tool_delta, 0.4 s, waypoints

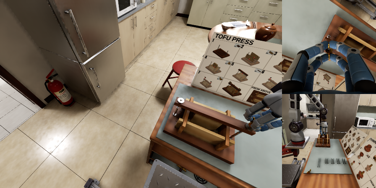R 374 352 165, -1 100 0, -100 -1 -3, 0, tips 18 -7 146, 18 7 146, -18 7 146, -18 -7 146. Base. Camera 534, 0 78 63, 100 0 0

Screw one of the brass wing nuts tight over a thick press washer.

R501500505500500501501t500520489i500470481m500470482r500529482 B500500500
